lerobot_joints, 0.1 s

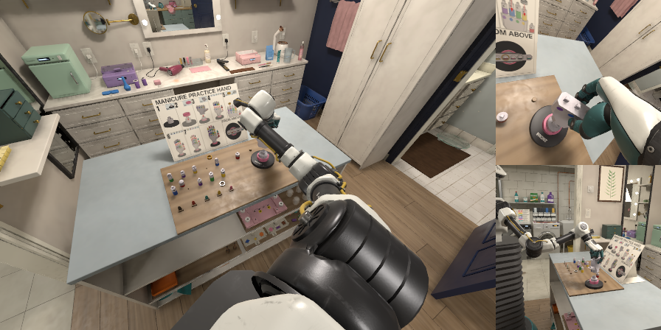R joints 19 50 88 14 -91 65, 442 -614 176, 1 -1 -100, 31 -95 1, 24, tips 15 27 124, 23 66 125, 7 66 125, -10 42 56, -22 42 51. Torso joints 375. Base. Head -48 46. Camera 54 -66 677, 45 -51 -73, -74 -67 1
{"j1.pos": 18.9, "j2.pos": 49.6, "j3.pos": 88.2, "j4.pos": 14.1, "j5.pos": -91.3, "j6.pos": 64.9, "grip.pos": 25, "thumb_x.pos": 15.2, "thumb_y.pos": 27.2, "thumb_z.pos": 124.1, "index_x.pos": 23.2, "index_y.pos": 66.3, "index_z.pos": 125.2, "middle_x.pos": 6.5, "middle_y.pos": 66.3, "middle_z.pos": 125.2, "ring_x.pos": -10.3, "ring_y.pos": 41.8, "ring_z.pos": 56.4, "little_x.pos": -21.7, "little_y.pos": 41.6, "little_z.pos": 51.2, "t1.pos": 375.4, "forward.pos": 0.0, "left.pos": 0.0, "turn_left.pos": 0.0, "pan.pos": -47.9, "tilt.pos": 45.8}

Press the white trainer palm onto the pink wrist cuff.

{"j1.pos": 21.1, "j2.pos": 45.2, "j3.pos": 85.0, "j4.pos": 7.3, "j5.pos": -96.0, "j6.pos": 70.6, "grip.pos": 9, "thumb_x.pos": 20.2, "thumb_y.pos": 66.5, "thumb_z.pos": 105.2, "index_x.pos": 20.9, "index_y.pos": 46.3, "index_z.pos": 117.9, "middle_x.pos": 5.4, "middle_y.pos": 45.4, "middle_z.pos": 115.3, "ring_x.pos": -10.2, "ring_y.pos": 43.3, "ring_z.pos": 55.8, "little_x.pos": -21.1, "little_y.pos": 40.7, "little_z.pos": 51.8, "t1.pos": 375.4, "forward.pos": 0.1, "left.pos": 0.1, "turn_left.pos": 0.0, "pan.pos": -47.7, "tilt.pos": 45.8}
